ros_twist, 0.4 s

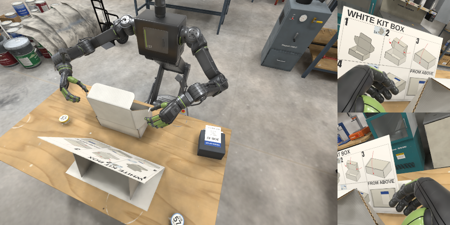R 602 -178 196, 2 85 -52, 100 -2 0, 42, tips 15 18 124, 21 75 125, 4 76 125, -12 76 121, -27 78 110. L 592 193 201, 6 -85 -53, -100 -7 -1, 42, tips 15 -19 124, 21 -75 125, 4 -75 126, -12 -76 121, -27 -78 109. Base. Camera 974 425 767, -58 -22 -78, -37 93 1

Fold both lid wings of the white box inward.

right_twist: {linear: {x: 0.107, y: 0.049, z: -0.004}, angular: {x: 0.07, y: 0.01, z: 0.28}}
right_gripper: {position: 0.042}
right_thumb: {thumb_x: 0.000, thumb_y: 0.000, thumb_z: 0.000}
right_index: {index_x: 0.000, index_y: 0.000, index_z: 0.000}
right_middle: {middle_x: 0.000, middle_y: 0.000, middle_z: 0.000}
right_ring: {ring_x: 0.000, ring_y: 0.000, ring_z: 0.000}
right_little: {little_x: 0.000, little_y: 0.000, little_z: 0.000}
left_twist: {linear: {x: 0.108, y: -0.049, z: -0.001}, angular: {x: -0.09, y: 0.00, z: -0.27}}
left_gripper: {position: 0.042}
left_thumb: {thumb_x: 0.000, thumb_y: 0.000, thumb_z: 0.000}
left_index: {index_x: 0.000, index_y: 0.000, index_z: 0.000}
left_middle: {middle_x: 0.000, middle_y: 0.000, middle_z: 0.000}
left_ring: {ring_x: 0.000, ring_y: 0.000, ring_z: 0.000}
left_little: {little_x: 0.000, little_y: 0.000, little_z: 0.000}
cmd_vel: {linear: {x: 0.000, y: 0.000}, angular: {z: 0.000}}
